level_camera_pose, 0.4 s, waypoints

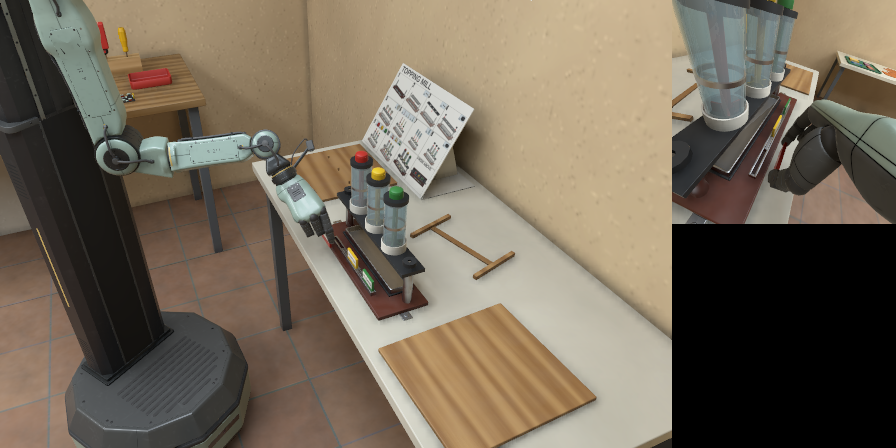R -43 825 1136, 32 94 14, 39 0 -92, 30, tips 19 23 148, 20 88 150, 8 54 76, -13 52 67. Base. Camera 898, -1 58 82, 100 2 0
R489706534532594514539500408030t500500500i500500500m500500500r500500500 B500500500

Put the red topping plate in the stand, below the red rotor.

R489707534533594514539500408013t502517497i502483497r500499501
